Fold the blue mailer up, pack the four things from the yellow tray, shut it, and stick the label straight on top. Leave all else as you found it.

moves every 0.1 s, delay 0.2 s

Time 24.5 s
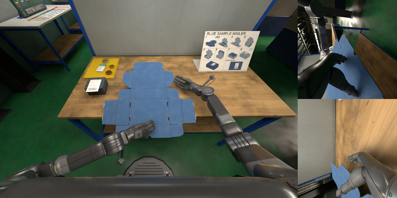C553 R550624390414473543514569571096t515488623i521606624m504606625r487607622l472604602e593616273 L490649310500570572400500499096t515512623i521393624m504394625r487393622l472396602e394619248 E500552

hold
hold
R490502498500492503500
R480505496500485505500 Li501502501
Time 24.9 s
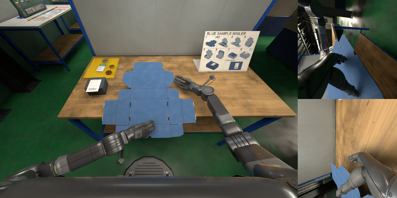C553 R551624391414473543514569571096t515488623i521606624m504606625r487607622l472604602e593615274 L490649310500570572400500499096t515512623i521393624m504394625r487393622l472396602e394619248 E500552

R474505493501481506500
R475504492502481505500 Li501502501
R477503489503480503500 L500500500
R478502487504480501500
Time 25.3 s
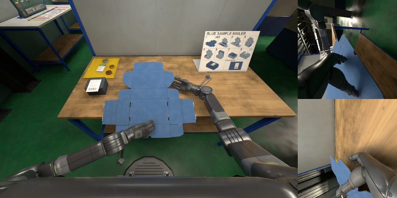C553 R544626389410468529499569572096t515488623i521606624m504606625r487607622l472604602e588615278 L490649310500570572400500499096t515512623i521394624m504394625r487393622l472396602e394619248 E500552

R479501486505480499500
R480502486505481498500 L500497502
R487501491504487499500 L499484509
R494500496 L499470519
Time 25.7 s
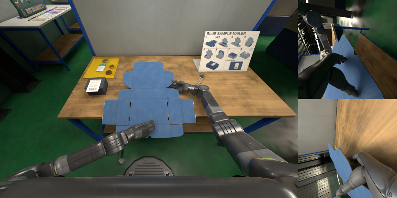C553 R535627382406465499476565572096t515488623i521606624m504606625r487607622l472604602e582611287 L490649310500570572400500499096t515512623i521394624m504394625r487393622l472396602e394620248 E500552

L499468529501500500500
L500475536502500500500i499499500
L499487542
L499494543502499500500
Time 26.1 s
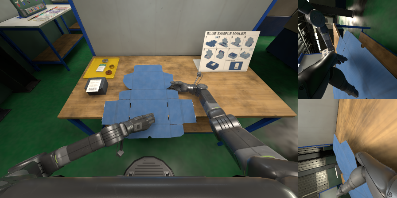C553 R532627380406466491470563572096t515488623i521606624m504606625r487607622l472604602e579608291 L490641316500569572400500500096t515512623i522396625m504394625r487393622l472396602e395618255 E500552

L499505535502499500500
L500513524i500498499
L500520514
R500498497501499499500i500499500 L499521509
